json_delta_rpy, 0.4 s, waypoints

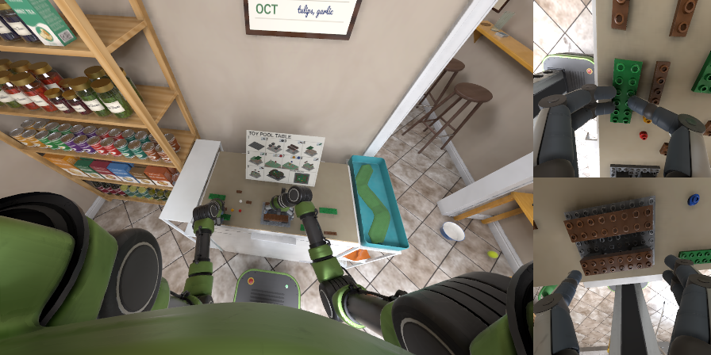R 434 -8 100, 0 0 -100, -4 -100 0, 116, tips 0 -67 146, 12 65 147, -12 65 147. L 407 294 29, 0 0 -100, 100 0 0, 14, tips 0 16 129, 12 -16 131, -12 -16 131. Base. Camera 102 10 946, 54 7 -84, 13 -99 0

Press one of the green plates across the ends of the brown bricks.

{"right": {"position": {"x": 33.8, "y": -106.6, "z": 0.0}, "rotation": {"roll": -0.4, "pitch": -0.1, "yaw": -34.3}, "grip": 0.66, "thumb": {"thumb_x": 0.0, "thumb_y": 15.9, "thumb_z": -0.1}, "index": {"index_x": 0.0, "index_y": -18.7, "index_z": -0.1}, "middle": {"middle_x": 0.0, "middle_y": -16.9, "middle_z": -0.1}}, "left": {"position": {"x": 20.1, "y": -78.1, "z": 40.0}, "rotation": {"roll": 0.1, "pitch": 0.1, "yaw": -27.8}, "grip": 0.00, "thumb": {"thumb_x": 0.0, "thumb_y": -7.7, "thumb_z": -4.6}, "index": {"index_x": 0.0, "index_y": 6.0, "index_z": -3.2}, "middle": {"middle_x": 0.0, "middle_y": 6.2, "middle_z": -3.3}}, "base": {"forward": -0.6, "left": -0.3, "turn_left": 0.0}}
